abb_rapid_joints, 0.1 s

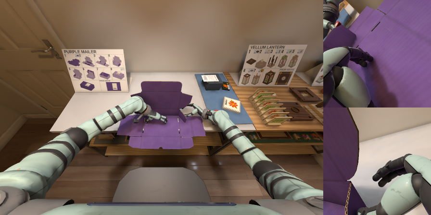R joints 20 32 -21 78 118 -46 8, 501 -142 850, -8 92 -37, 100 9 0, 47, tips 11 10 104, 18 70 105, 3 70 105. L joints 44 28 -50 81 97 -72 -30, 440 34 805, -3 -2 -100, 1 100 -2, 81, tips 13 22 97, 18 -99 98, 2 -99 97. Torso joints 291. Base. Head 0 49. Camera 107 0 1411, 60 0 -80, 0 -100 0
T_ROB_R: MoveAbsJ [19.5,31.8,-21.0,78.2,118.4,-45.9,8.3], vmax, fine, tool0;
T_ROB_R: g_MoveTo 47.3;
T_ROB_R: Set_thumb [11.5,10.1,104.2];
T_ROB_R: Set_index [17.6,69.9,105.2];
T_ROB_R: Set_middle [3.2,70.0,105.2];
T_ROB_L: MoveAbsJ [44.1,28.2,-50.4,80.8,97.2,-72.0,-29.9], vmax, fine, tool0;
T_ROB_L: g_MoveTo 80.6;
T_ROB_L: Set_thumb [13.2,21.8,96.6];
T_ROB_L: Set_index [17.6,-98.7,98.3];
T_ROB_L: Set_middle [1.9,-99.0,96.5];
Set_torso [290.9];
Set_base [0.0,0.0,0.0];
Set_head [0.1,48.6];

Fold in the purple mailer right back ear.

T_ROB_R: MoveAbsJ [16.0,30.8,-22.4,83.8,112.5,-37.9,11.3], vmax, fine, tool0;
T_ROB_R: g_MoveTo 49.6;
T_ROB_R: Set_thumb [13.0,7.4,104.2];
T_ROB_R: Set_index [17.6,70.7,105.1];
T_ROB_R: Set_middle [3.3,69.9,105.2];
T_ROB_L: MoveAbsJ [44.6,27.1,-51.6,78.7,96.4,-72.5,-29.6], vmax, fine, tool0;
T_ROB_L: Set_thumb [13.2,16.6,99.5];
T_ROB_L: Set_index [17.6,-95.3,99.8];
T_ROB_L: Set_middle [3.9,-98.1,99.4];
Set_base [-0.2,-0.1,0.0];
